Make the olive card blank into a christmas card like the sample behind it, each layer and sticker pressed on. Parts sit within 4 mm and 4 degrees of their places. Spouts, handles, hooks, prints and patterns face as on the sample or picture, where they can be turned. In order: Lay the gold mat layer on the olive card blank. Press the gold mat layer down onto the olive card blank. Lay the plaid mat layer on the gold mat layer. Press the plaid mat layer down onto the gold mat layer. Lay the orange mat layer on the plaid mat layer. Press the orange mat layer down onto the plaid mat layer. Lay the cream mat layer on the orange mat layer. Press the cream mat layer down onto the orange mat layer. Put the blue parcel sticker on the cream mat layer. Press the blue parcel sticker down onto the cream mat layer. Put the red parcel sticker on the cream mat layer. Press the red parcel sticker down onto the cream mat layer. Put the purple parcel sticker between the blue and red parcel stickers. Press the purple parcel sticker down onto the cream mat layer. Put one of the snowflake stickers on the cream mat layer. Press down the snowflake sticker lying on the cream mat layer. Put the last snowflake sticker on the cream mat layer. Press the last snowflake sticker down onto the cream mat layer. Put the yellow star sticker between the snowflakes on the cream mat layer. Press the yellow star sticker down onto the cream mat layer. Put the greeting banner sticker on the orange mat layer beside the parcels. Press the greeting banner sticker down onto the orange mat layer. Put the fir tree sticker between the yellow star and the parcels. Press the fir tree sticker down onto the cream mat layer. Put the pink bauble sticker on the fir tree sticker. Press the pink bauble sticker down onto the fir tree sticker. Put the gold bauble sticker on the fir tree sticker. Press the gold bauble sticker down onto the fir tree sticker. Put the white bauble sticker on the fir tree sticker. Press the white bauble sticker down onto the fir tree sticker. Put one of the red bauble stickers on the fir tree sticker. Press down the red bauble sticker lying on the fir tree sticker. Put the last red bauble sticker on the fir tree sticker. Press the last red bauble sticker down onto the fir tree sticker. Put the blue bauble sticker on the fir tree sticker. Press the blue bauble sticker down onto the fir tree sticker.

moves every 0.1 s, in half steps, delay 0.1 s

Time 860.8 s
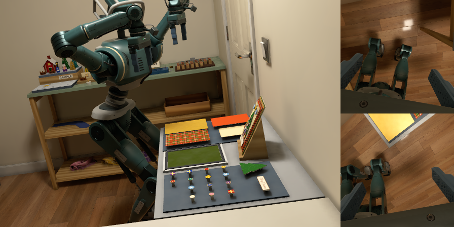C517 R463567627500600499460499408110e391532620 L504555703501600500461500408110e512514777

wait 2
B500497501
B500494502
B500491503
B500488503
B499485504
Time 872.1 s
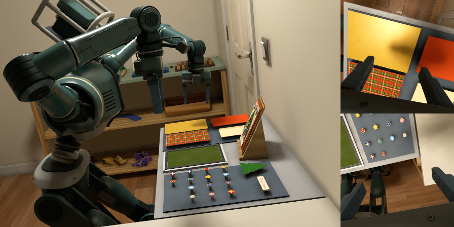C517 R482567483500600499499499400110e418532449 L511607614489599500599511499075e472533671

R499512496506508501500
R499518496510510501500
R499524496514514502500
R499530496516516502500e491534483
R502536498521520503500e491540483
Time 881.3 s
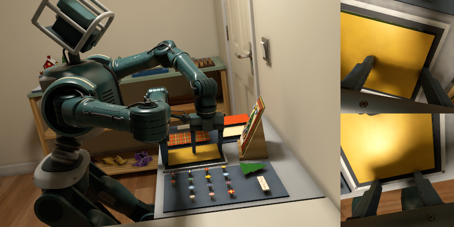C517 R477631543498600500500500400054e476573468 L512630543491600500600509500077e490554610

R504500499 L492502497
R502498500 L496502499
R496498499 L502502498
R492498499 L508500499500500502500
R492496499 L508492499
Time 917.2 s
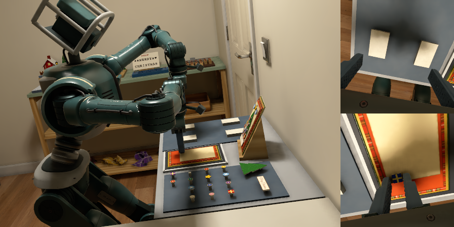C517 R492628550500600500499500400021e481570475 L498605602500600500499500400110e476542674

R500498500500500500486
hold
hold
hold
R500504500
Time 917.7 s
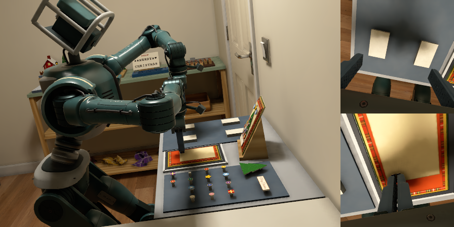C517 R492628550500600500499500400003e481570475 L498605602500600500499500400110e476542674

R500510500
R500512500
R500510500
R500506500
hold
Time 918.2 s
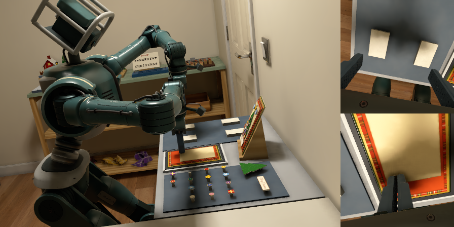C517 R492629550501600500499500400004e481570475 L498605602500600500499500400110e476542674

hold
R500500500e502490500
R500492500e500488500
R500480498
R503472493500504500524
R512478472500516500500
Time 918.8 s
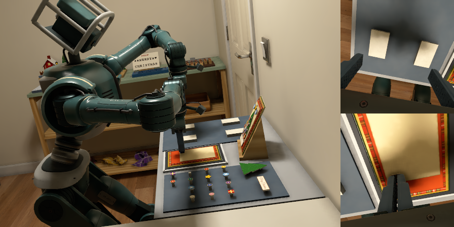C517 R492626549500600500499500400004e481568474 L498605602500600500499500400110e476542674

R522488446500530500500
R531496421500546500500
R538498403500558500500
R541500395500562500500
R543500393498562500500
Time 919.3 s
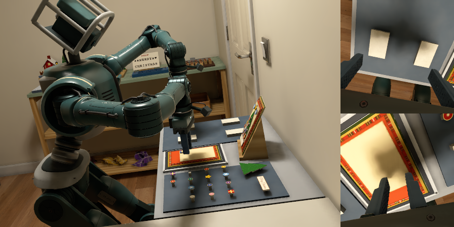C517 R499624531500600501463501407027e468568460 L498605602500600500499500400110e476542674

R543498395498562502500
R543498395498562500500e445494460
R541498395498562500500
R541498393498562500500
R541498393500562500500
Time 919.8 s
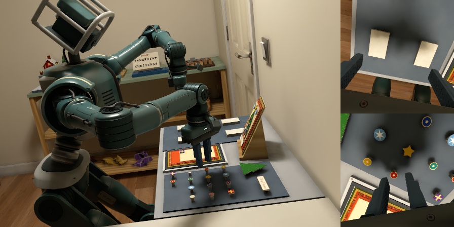C517 R508623506500600500422500437027e457567451 L498605602500600500499500400110e476542674

R543498393500562500500
R541498395498560500500
R540500401498556500500
R531500423498544498500
R521498448498530498500
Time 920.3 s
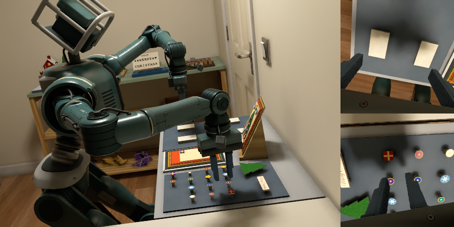C517 R519623479500600500401500487027e450568447 L498605602500600500499500400110e476542674

R511498476498516500500
R505500491500506500500
hold
hold
hold
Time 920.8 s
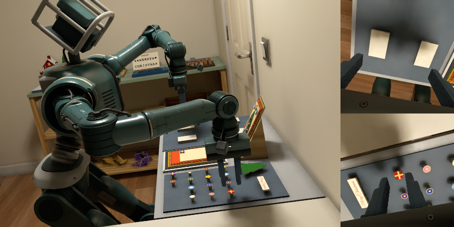C517 R522623472500600500400500502027e450568447 L498605602500600500499500400110e476542674

hold
R498508502
R498518502
R496530503500498500500
R496534503
R496526503
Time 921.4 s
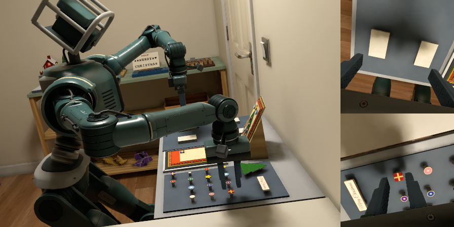C517 R521626472500600500400500501027e450569447 L498605602500600500499500400110e476542674

hold
R500502500
hold
R500500500500500500483
R500500500
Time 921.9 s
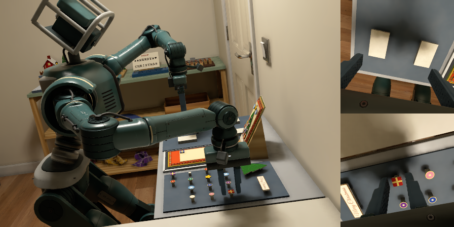C517 R521629473500600500400500501027e450570447 L498605602500600500499500400110e476542674

hold
hold
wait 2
R500496500
R500490500
R497484507e500488498
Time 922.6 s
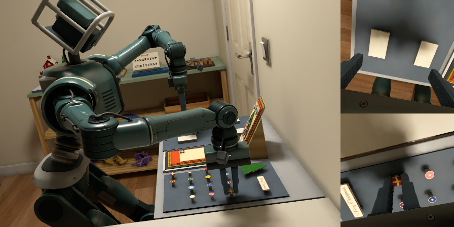C517 R521629473500600500400500501015e450570447 L498605602500600500499500400110e476542674

R492480515
R483480537
R469490565
R461496589
R454500600
